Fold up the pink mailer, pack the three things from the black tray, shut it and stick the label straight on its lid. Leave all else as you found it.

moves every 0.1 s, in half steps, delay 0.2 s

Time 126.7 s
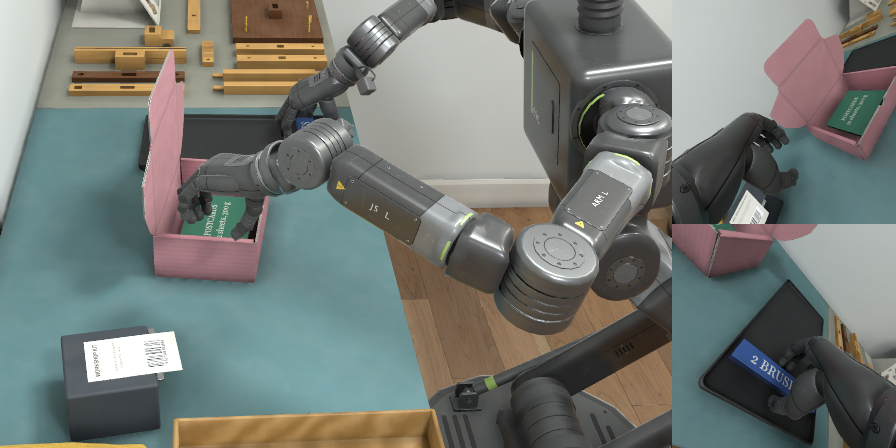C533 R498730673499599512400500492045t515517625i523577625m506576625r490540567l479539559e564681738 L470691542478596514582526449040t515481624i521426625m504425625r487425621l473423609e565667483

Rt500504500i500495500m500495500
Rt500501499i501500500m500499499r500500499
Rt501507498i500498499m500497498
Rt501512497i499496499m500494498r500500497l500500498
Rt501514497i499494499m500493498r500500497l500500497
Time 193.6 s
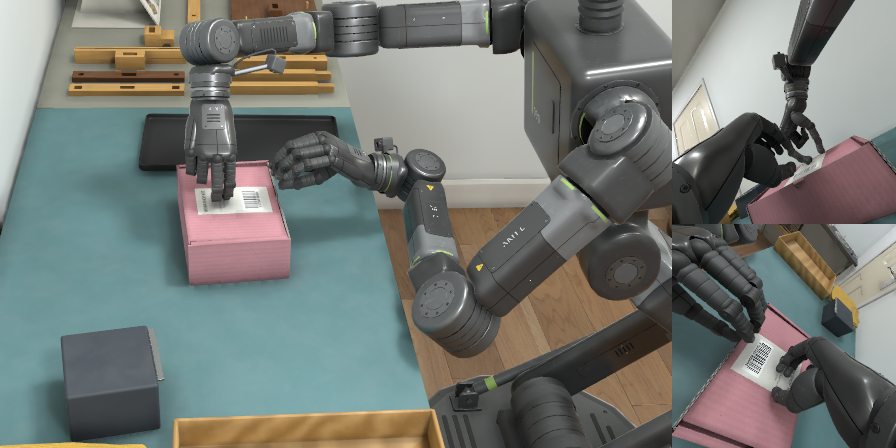C533 R465712599495599511516512402022t515528624i524564625m506565625r490540566l479539560e514674669 L489707600411541480539591511019t515470625i521436625m504436625r487435621l473434609e552721534

Ri502514502
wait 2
R499506502 L528506505501500496500
R497496501 L550516509501500490500
R489492490496500501500 L540534505503502480500
R480492478487500500500 L515548499504506470500t500499500i500501500r500501500
R475498474484500499500i500501500 L502554494505506466500
R479504476484500499500i499491499 L498548495505506468500
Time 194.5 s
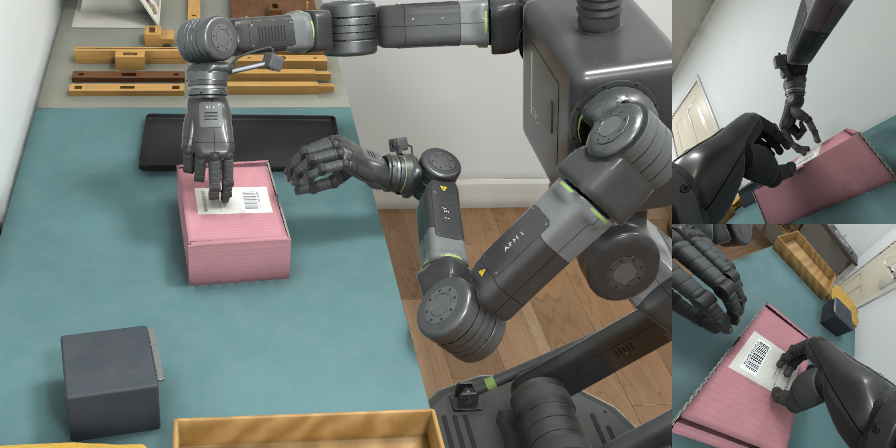C533 R463711597495599509516510402028t515528624i525577627m506565625r490540566l479539560e514673666 L496713601416551481549586512019t515470625i521436625m504436625r487435621l473434609e556725535

R488512485490500499500i498488498 L489532496503504478500
R499514497 L480512495
R511512504i499494499 L484502497501500498500
R522510510i500494499
R534510512t501504499i500497499m500498499e504516544
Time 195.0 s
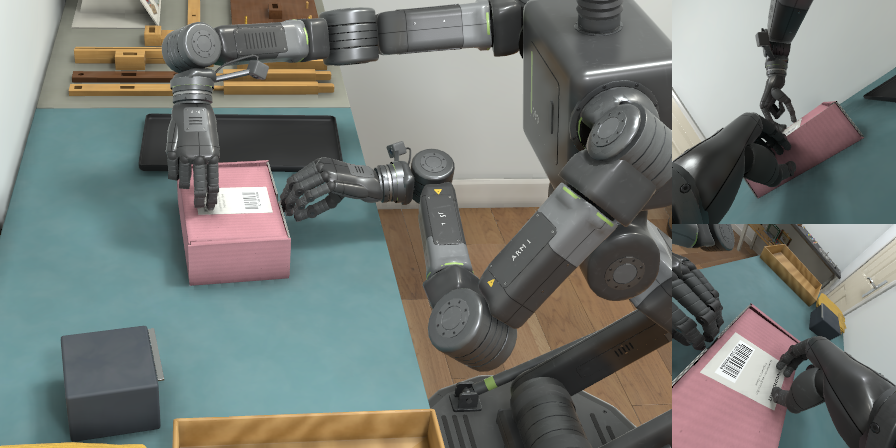C533 R460713593496600499516500401023t515528624i523567626m506565625r490540566l479539560e514675663 L493722600427566486565575513017t515469625i521437625m504438624r487436621l473434609e558726533

R543510511t502510498i500496499m500495499r500500497l500500498e506516551
R549510511t503513497i499496499m500494498l501500497 Lm501497502
R551508511t502509498r500500497
R551508511t501501500m500500499r500500497l501501497
R549506511t499488503i502507502m500506502r500500502l500500502 Lm500497501
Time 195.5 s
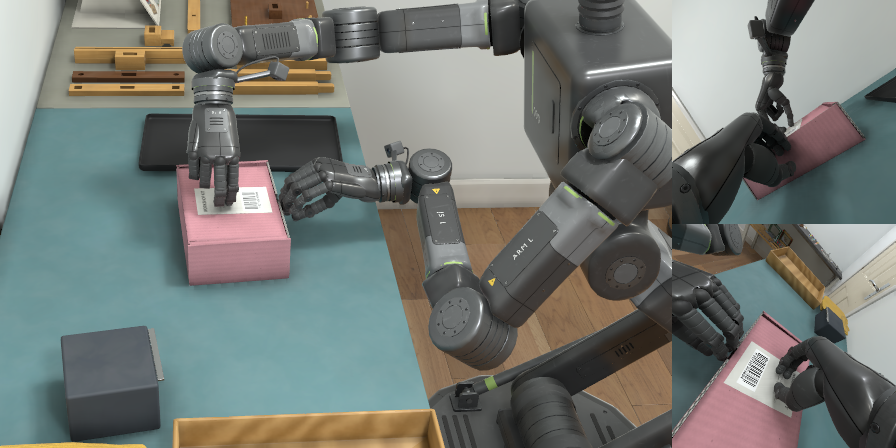C533 R469713595496600500516500401005t516539622i523559623m506560623r490540563l479539557e515679674 L493722600426566486565575513017t515469625i521437625m504438625r487436621l473434609e558726533

R551506511i502509503r500501503l500500502 Lm500497501
R549506511t500489503i502510503
R531508509t500492502r500500502l500500502
R513508505t501494501i501506501 Lm500496501
Rl500500501
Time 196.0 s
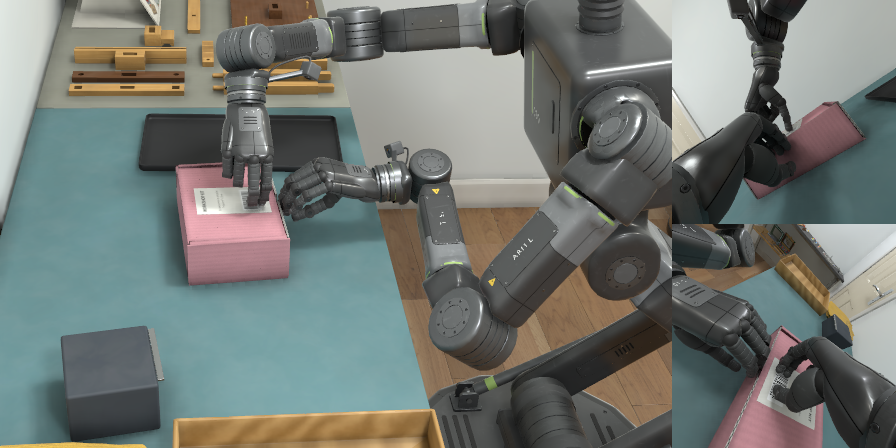C533 R480713597496600499516500401020t514529624i524565625m506565625r490541565l479539558e518682683 L493722600426566486565575513017t515469625i521437625m504438625r487436621l473434609e558726533

hold
R503504503 L499496497t500501500i500499501m500495502r500499500
R501480504t502497501 L510478495i500499500
R499454510t502495500i501506500m500503500e496472505 L521456488500504500500t500503500i500498500m500494501r500498500l500498500e492488487
R495440528t500498500i500502500e499466516 L519440464500512500500t500505500i500495500m500494500r500495500l500495500e494474449
R493446551t499500499i499499499m500503500e504472531 L507438437500520500500t500502500i500498500m500500499r500498500l500498500e504462408
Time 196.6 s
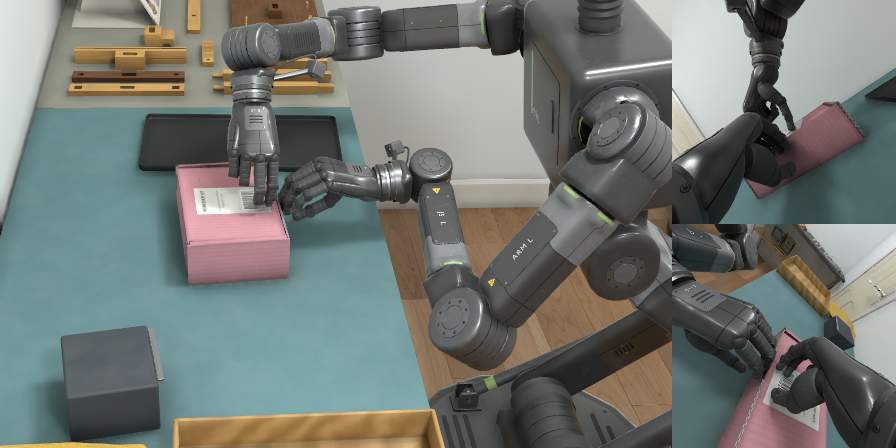C533 R480709598497600500516500401029t516524625i525570626m506566625r490540566l479539560e517679683 L495718599427567487566574512021t515471625i521436625m504433627r487435621l473433609e557725532

R489456564t499498499i499501499m500505500 L496442418501522498500t500506500i500494500m500497499r500494500l500494500e514452386
R487464569t500499500i499500500m500503500 L494450413501520498500t500502500i500498500m500501499r500498500l500498500e526442382
R484466573t500494500i500505500m500507500 L491460410499516496500t500507500i500493500m500495500r500493500l500493500e538434382
R485466575t500497500i500503500m500503500 L488472405498514493500t500502500i500499500m500499500r500499500l499499500e552428387
R485468575t500493500i500507500m500507500 L485478402499512491500t500506500i500494500m500494500r500494500l499494500e562422392
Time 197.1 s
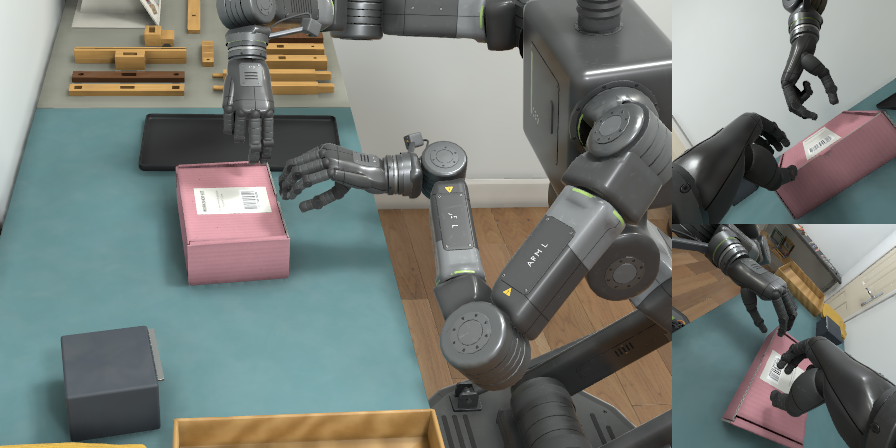C533 R477699613496600500516500401034t515522624i524572625m506571625r490540566l479539560e519673693 L495705581426568499568574501031t515476625i521430626m504430625r487429621l473428609e563712505

R485468573t500498500i500502500m500502500 L483482401501512492500t500501500i500499500m500499500r500499500l500499500e571418404
R485466575t500494500i500506500m500506500 L482480399501510492500t500506500i500494500m500494500r500494500l500494500e578412415
R485466573t500498500i500502500m500502500 L484482399499510491500t500501500i500499500m500499500r500499500l500499500e580412428
R485466573t500493500i500507500m500507500 L485482402499512491500t500506500i500494500m500494500r500494500l500494500
R487470569t500492500i500507500m500507500 L485484408501510492500t500511500i500490500m500490500r500490500l500490499
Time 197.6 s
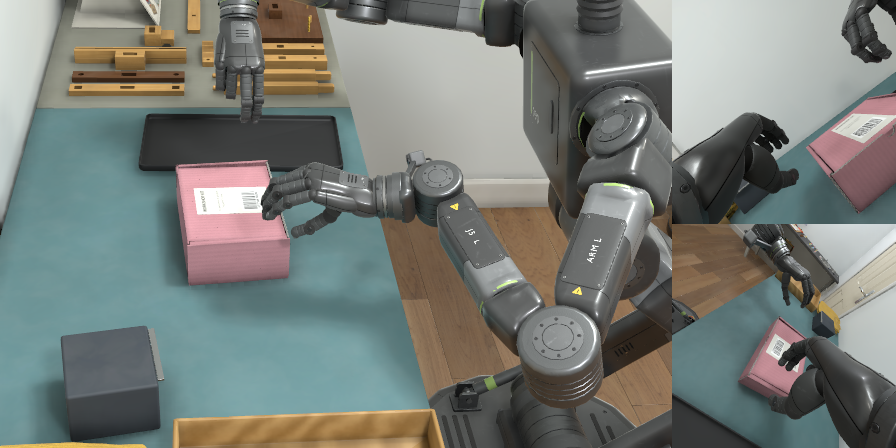C533 R472690632496600500516500401049t515515624i524579625m506579625r490540566l479539560e523669702 L490700555432573506573568493044t515483625i521423626m504423626r487423621l472421610e582689480

R491480544 L490486442499506496500
R499492516i500503500
R501498503 Ll500499500
hold
hold
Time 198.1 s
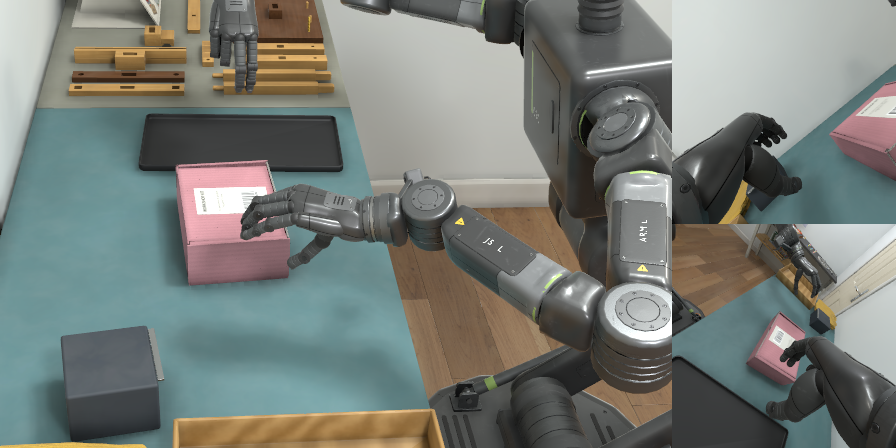C533 R470685644496600500516500401065t515506624i524587625m506587625r490540566l479539560e524667704 L488697540437577510576564488065t515494625i521413626m504413626r487413621l472410609e592679475

hold
L503498503
L505498504
hold
hold
hold
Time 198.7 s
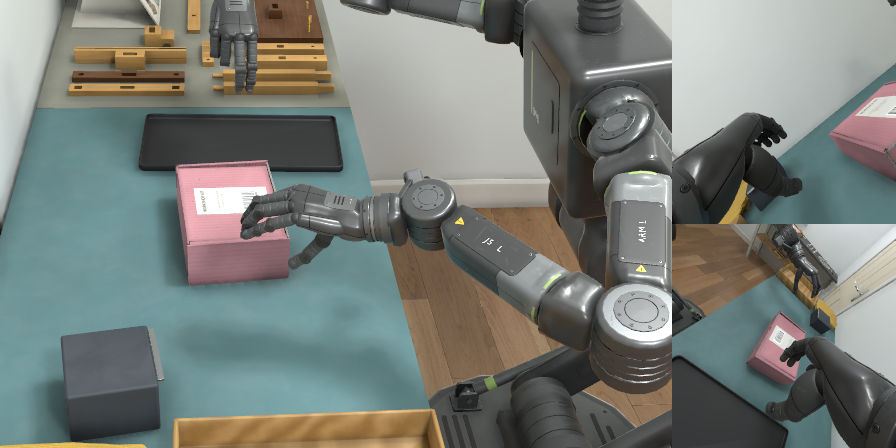C533 R470685644496600500516501401065t515506624i524587625m506587625r490540566l479539560e524667704 L488698540436577510576564488066t515494625i521413626m504413626r487413621l472411609e592680475

hold
hold
hold
hold
hold
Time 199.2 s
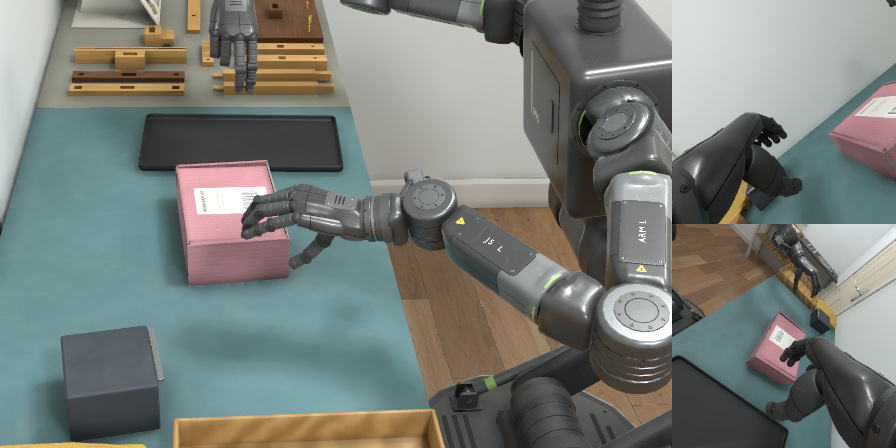C533 R470685644496600500516501401065t515506624i524587625m506587625r490540566l479539560e524667704 L488698540436577510576564488066t515494625i521413626m504413626r487413621l472411609e592680475

hold
hold
hold
hold
hold
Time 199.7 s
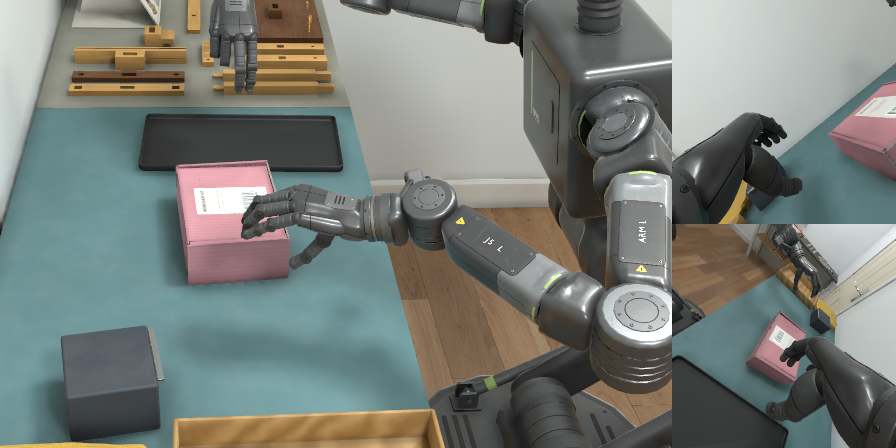C533 R470685644496600500516501401065t515506624i524587625m506587625r490540566l479539560e524667704 L488698540436577510576564488066t515494625i521413626m504413626r487413621l472411609e592680475

done
